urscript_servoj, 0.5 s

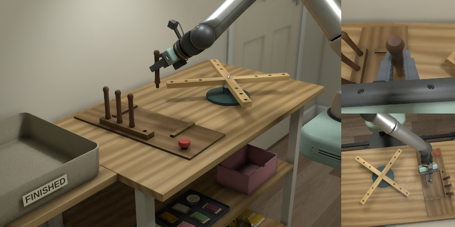R joints 3 38 52 108 69 -46 110, 616 310 190, 81 11 -58, 13 -99 0, 15. Torso joints 496. Base. Camera -408 1398 687, 60 -68 -41, -75 -66 -2
servoj([0.0569, 0.6593, 0.9022, 1.8832, 1.2088, -0.8106, 1.9272])
rq_move(221)
set_torso([0.496])
set_base([0.000, 0.000, 0.0000])

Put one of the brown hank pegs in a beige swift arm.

servoj([0.2295, 0.6589, 0.8705, 1.9172, 1.1005, -0.7018, 1.9563])
rq_move(255)
